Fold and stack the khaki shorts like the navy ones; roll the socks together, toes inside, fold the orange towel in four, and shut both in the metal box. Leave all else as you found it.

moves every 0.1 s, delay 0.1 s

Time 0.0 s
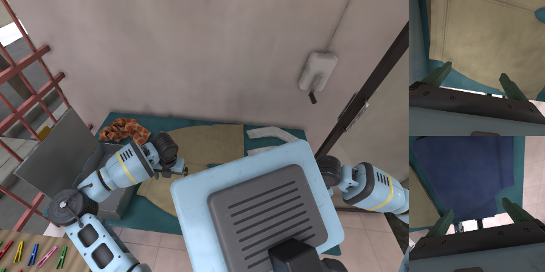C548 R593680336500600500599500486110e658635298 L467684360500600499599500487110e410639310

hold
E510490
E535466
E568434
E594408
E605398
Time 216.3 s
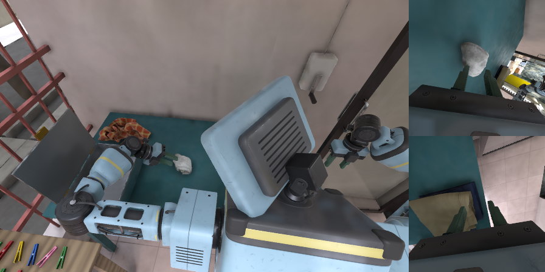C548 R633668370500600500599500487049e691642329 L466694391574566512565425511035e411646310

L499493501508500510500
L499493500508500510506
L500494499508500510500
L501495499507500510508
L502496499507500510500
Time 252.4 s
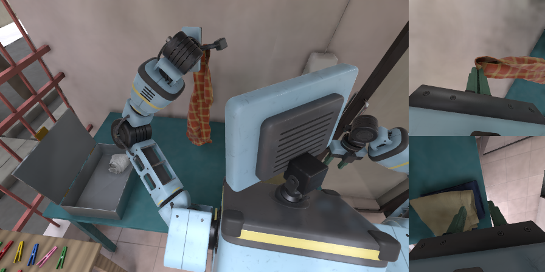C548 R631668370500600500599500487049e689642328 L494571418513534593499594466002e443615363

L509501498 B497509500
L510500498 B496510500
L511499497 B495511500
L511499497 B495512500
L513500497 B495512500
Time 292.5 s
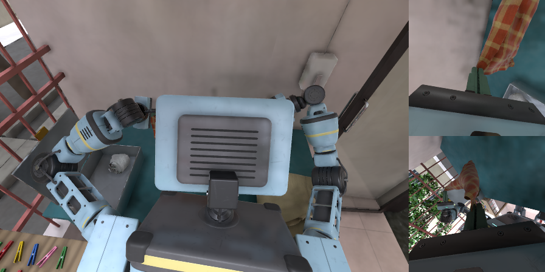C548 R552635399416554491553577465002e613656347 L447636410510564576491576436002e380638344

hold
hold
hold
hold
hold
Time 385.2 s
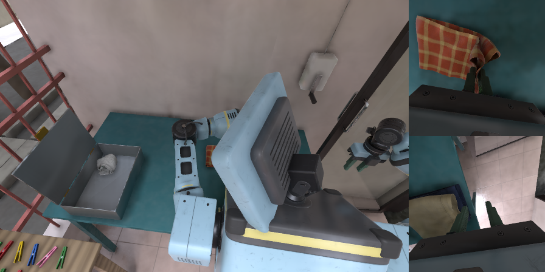C548 R650668367500600500599500487039e698644315 L547698408486599500599514497009e481644388

L496485508498500499500
L498491504
hold
L500500500
hold
Re498495499 L499498501499499499500
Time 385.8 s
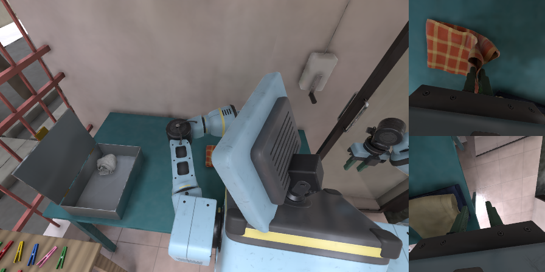C548 R650668367500600500599500487039e698644315 L544693408489599500599511497009e477642387

L497488507497499498500
L494477514494500497500
L492473518493500497500
L491472518493499497500
L490473518493499497500
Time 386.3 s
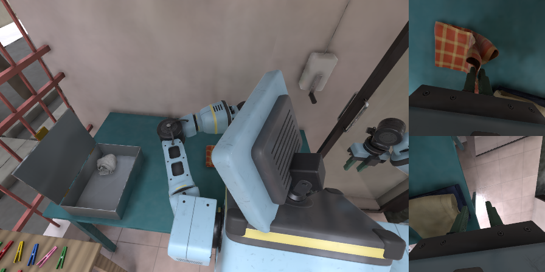C548 R650668367500600500599500487039e698643315 L538685409497600500600503498009e468639384

L490473519494499496500
L489474519494498496500
L488475519493498497500
L488476520493498497500e474493515
L488477520493498497500
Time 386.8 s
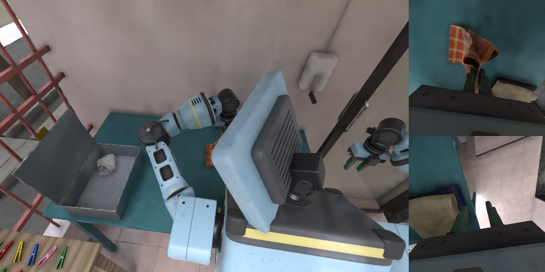C548 R650668367500600500599500487039e698643315 L526670408512599500599488500009e453637377

L487477520493498496500
L487477521494497496500
L486478521494497496500
L486478521493496496500
L484478522493494496500
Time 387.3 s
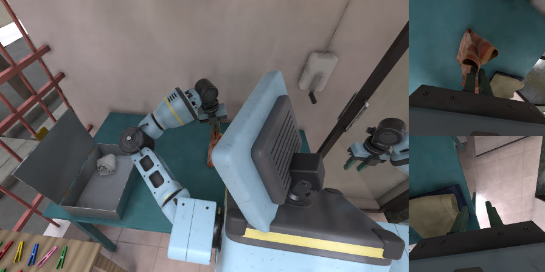C548 R650668367500600500599500487039e698643315 L513657407526597502596474505009e440635368

L483478523492492495500
L482478524492491494500
L481478524493490494500
L480479524493489494500
L479480524493488494500
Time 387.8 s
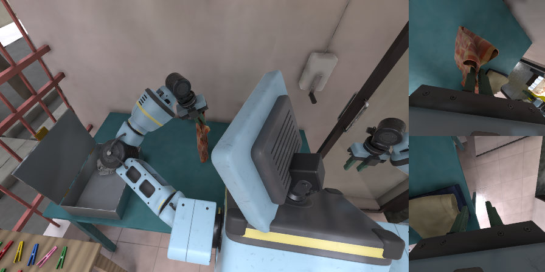C548 R650668367500600500599500487039e698643315 L497645405541591509589458518008e428637355

L478481524494487494500
L478482524495487495500e467500500
L478484524496488495500
L477487523496488495500
L477490523497487495500
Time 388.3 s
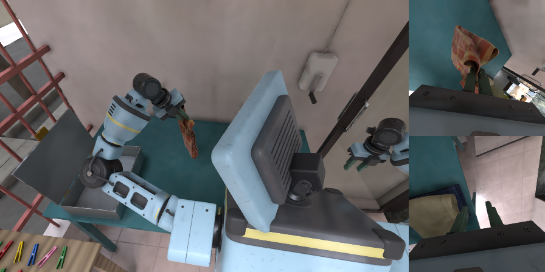C548 R650668367500600500599500487039e698643315 L480635401550583524575444535008e418638339

L477491523498488496500
L476494522498489497500
L475495522498488497500
L473496522499487497500
L471496523499487497500
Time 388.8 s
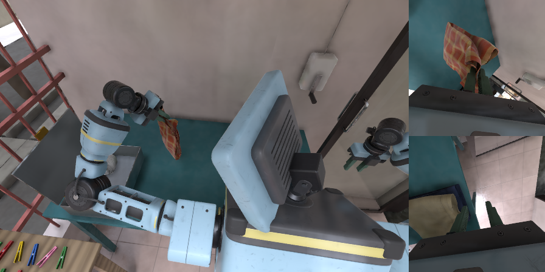C548 R650668367500600500599500487039e698643315 L463631395549578539561437549008e413642324

L470497523499487498500
L469497522500487498500
L468497521500487498500e477511491
L468497521500487498500
L468498521500488498500
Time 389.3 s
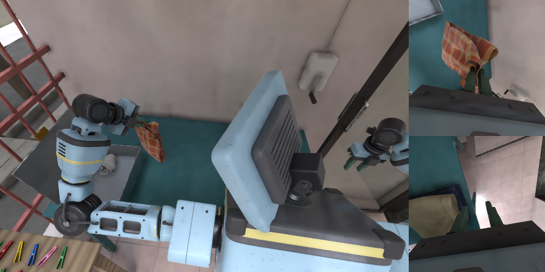C548 R650668367500600500599500487039e698643315 L444629386540575553545433559008e410647309

L469498519500488498500e477504486
L470498517500488498500
L471499516500489499500
L474499514500490500500
L476499513500492500500
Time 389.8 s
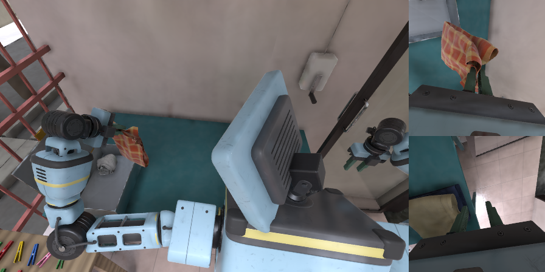C548 R650668367500600500599500487039e698643315 L427628376528572563530431566008e411650296

L478500511500493500500e485498488
L478500510500493500500
L479500509500493500500
L480500509500493500500
L481501509500493500500
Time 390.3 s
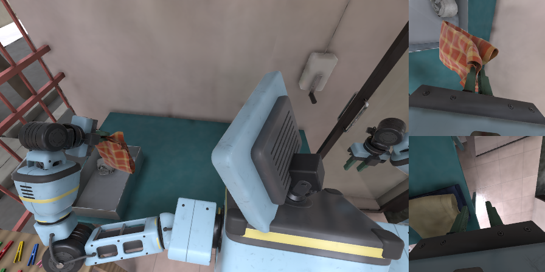C548 R650668367500600500599500487039e698644315 L416628368519572567520431569008e412650287

L481502508500494500500e488500489
L482502507500495500500e486496486
L483502507500495500500
L484501506500495500500
L484501506500495500500
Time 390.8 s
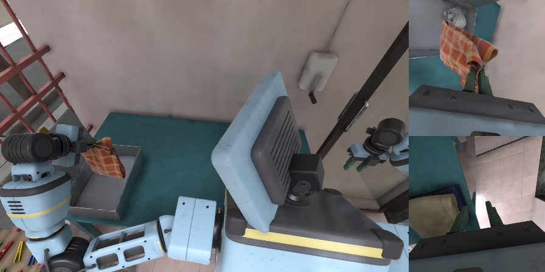C548 R650668367500600500599500487039e698644315 L407629361511572568512431571008e415650279

L484502504500496501500
L486503503500497501500
L487503502499497501500
L488503502e493498492
L493502501500499500500
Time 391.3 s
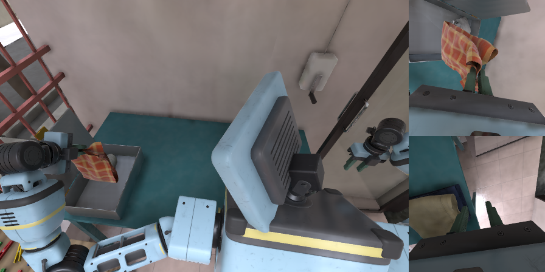C548 R650668367500600500599500487039e698644315 L401630355506573568507432573008e416650274

hold
hold
hold
hold
hold
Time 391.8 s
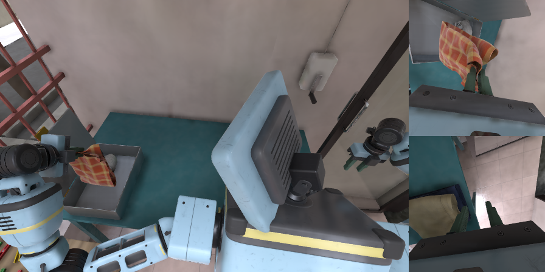C548 R650668367500600500599500487039e698643315 L400630354505573568506432573008e417650272

hold
hold
hold
hold
hold
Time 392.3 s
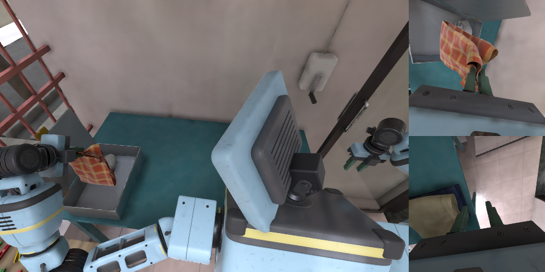C548 R650668367500600500599500487039e698643315 L400630354505573568506432573008e417650272

hold
hold
hold
hold
hold
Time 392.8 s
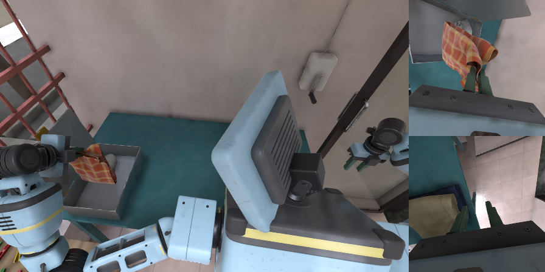C548 R650668367500600500599500487039e698643315 L400630354505573568506432573008e417650272

hold
hold
hold
hold
hold
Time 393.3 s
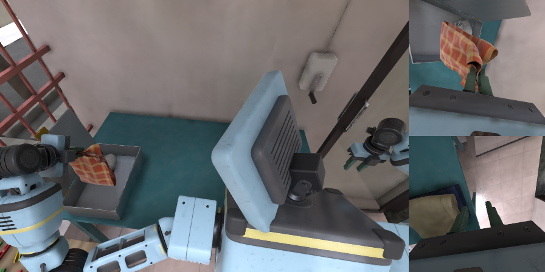C548 R650668367500600500599500487039e698643315 L400630354505573568506432573008e417650272

hold
hold
hold
hold
hold
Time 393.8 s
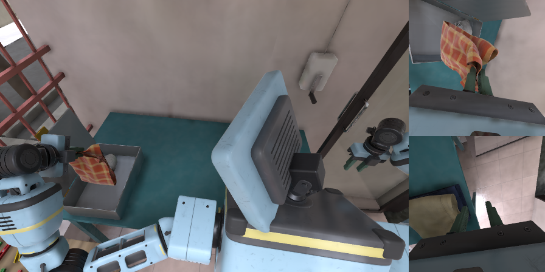C548 R650668367500600500599500487039e698643315 L400630354505573568506432573008e417650272

L499500499
L495502497499500501500
L490505494499500502500e491497488
L488507492499500503500e487494482
L488508492499500503500e489496484
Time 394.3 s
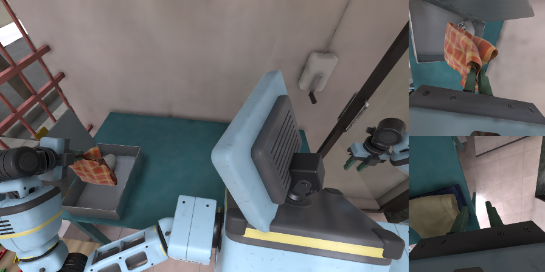C548 R650668367500600500599500487039e698643315 L400632350505575566506433574008e418650270

L489509493498500503500e492500488
L490510494498500503500e495503492
L491511494498500504500
L491511494498500504500
L492512495498500504500
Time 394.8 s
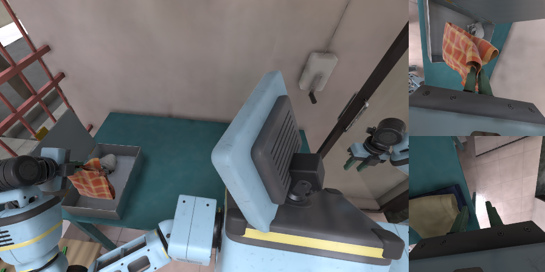C548 R650668367500600500599500487039e698644315 L401637344505579561506439579008e422649263

L493513496498500504500
L493513496498500504500
L494513496498500504500
L495515496498500505500
L496516497498500505500
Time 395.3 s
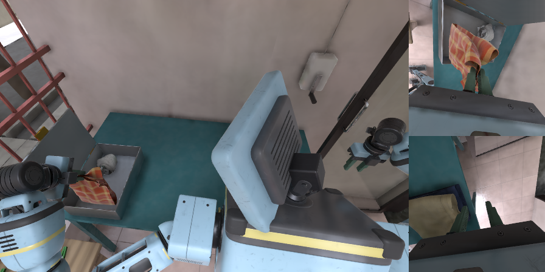C548 R650668367500600500599500487039e698644315 L401644339505584554507446584008e424650259

L496518497498500506500
L496519497498500506500
L498519498497500506500e498504497
L499519499497500506500e499504499
L502519501498500505500e500501500
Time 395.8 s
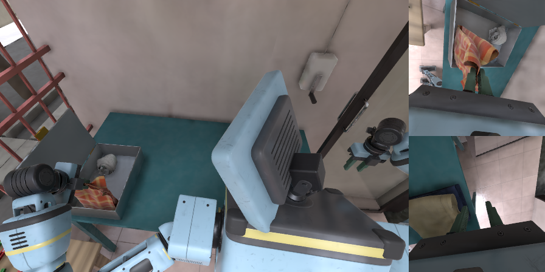C548 R650668367500600500599500487039e698643315 L401654337503590544507456590008e426651257

L504519502498500505500e501500502
L508518504498500505500
L511518505498500505500
L512518505498500505500
L513517506498500505500
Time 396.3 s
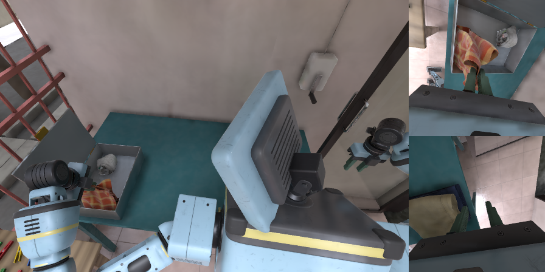C548 R650668367500600500599500487039e698643315 L402665341502594534508466594007e424651259

L513517506497500505500
L512517506497500505500
L513517506498500505500e509498514
L513517506498500506500e510498515
L514516506498500506500e511496516
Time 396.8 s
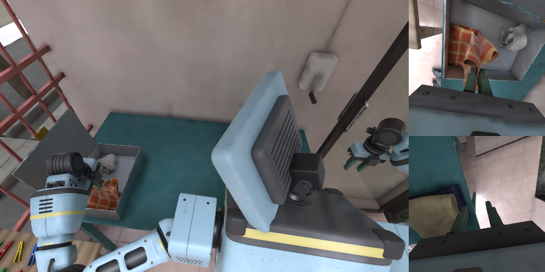C548 R650668367500600500599500487039e698643315 L402675349502597524508476597007e420648265

L515516507498500505500e513495517
L516516507497500505500e513496517
L516517508497500506500e516495519
L516517508498500506500e517496519
L517516508498500506500
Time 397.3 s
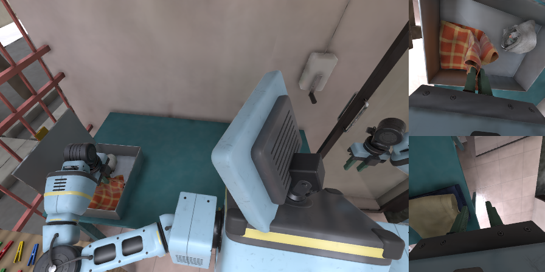C548 R650668367500600500599500487039e698644315 L403684358501599512508488599007e415646277

L518515508497500506500
L519516508497500507500
L519516509498500507500
L518514509498500506500
L511508505
